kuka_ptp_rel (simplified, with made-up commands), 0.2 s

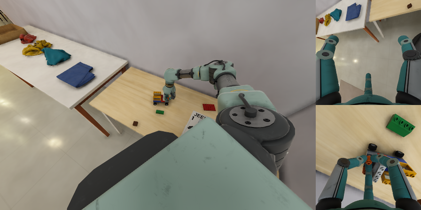R joints 61 55 -89 79 96 -76 10, 483 -422 77, 1 -3 -100, 79 62 -1, 10, tips 0 -12 146, 12 7 146, -11 7 146. L joints -30 68 74 122 -109 106 -142, 346 464 496, 66 -35 -66, -56 -82 -12, 142, tips 0 82 147, 71 -41 147, -71 -41 147. Torso joints 471. Base. Head -35 55. Camera 84 -41 756, 47 -33 -82, -57 -82 0

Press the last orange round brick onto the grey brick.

R: PTP_REL {A1 -0.23, A2 -0.18, A3 0.01, A4 -0.32, A5 -0.16, A6 0.29, A7 -0.20}
R: GRIP(0.0)
